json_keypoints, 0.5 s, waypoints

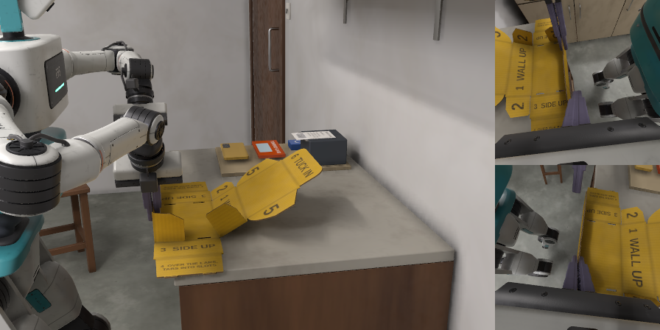R 333 -119 883, 0 50 -87, 100 0 0, 3. L 306 68 921, -1 -50 -87, -100 0 1, 0. Base. Camera 387 -1226 1337, 13 94 -31, 99 -14 -2
{"right": {"points": [332.9, -178.4, 987.3, 322.0, -118.5, 883.3, 344.7, -118.5, 883.4]}, "left": {"points": [307.0, 127.6, 1024.4, 296.0, 67.6, 920.6, 316.0, 67.6, 920.4]}, "base": [0.0, 0.0, 0.000]}

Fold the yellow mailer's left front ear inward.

{"right": {"points": [333.4, -178.2, 987.2, 323.6, -118.4, 883.1, 343.6, -118.4, 883.1]}, "left": {"points": [353.0, 143.9, 989.7, 342.2, 83.9, 885.9, 362.2, 83.9, 885.7]}, "base": [0.0, -0.1, 0.000]}
